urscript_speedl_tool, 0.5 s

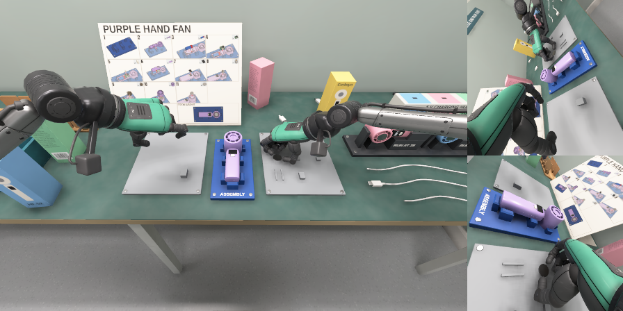R 128 451 390, -3 100 3, -86 -4 51, 16, tips 17 25 107, 17 68 108, 6 44 74, -9 40 66, -22 39 60. L -167 339 347, -11 91 39, -94 3 -33, 39, tips 15 -10 115, 15 -84 116, 7 -44 74, -10 -40 66, -21 -39 59. Base. Head 0 39. Camera 450, 0 75 66, 100 0 0

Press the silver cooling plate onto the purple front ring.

speedl(in_tool([0.000, 0.002, 0.004, 0.01, 0.02, 0.00]), a=5) # right
rq_move(224) # right
set_thumb([-0.001, -0.002, -0.002]) # right
set_index([0.000, -0.007, -0.001]) # right
set_middle([0.000, 0.000, 0.000]) # right
set_ring([0.000, 0.000, 0.000]) # right
set_little([0.000, 0.000, 0.000]) # right
speedl(in_tool([0.000, 0.000, 0.000, 0.00, 0.00, 0.00]), a=5) # left
rq_move(153) # left
set_thumb([0.000, 0.000, 0.000]) # left
set_index([0.000, 0.000, 0.000]) # left
set_middle([0.000, 0.000, 0.000]) # left
set_ring([0.000, 0.000, 0.000]) # left
set_little([0.000, 0.000, 0.000]) # left
set_base([0.000, 0.000, 0.000])
set_head([0.00, 0.00])
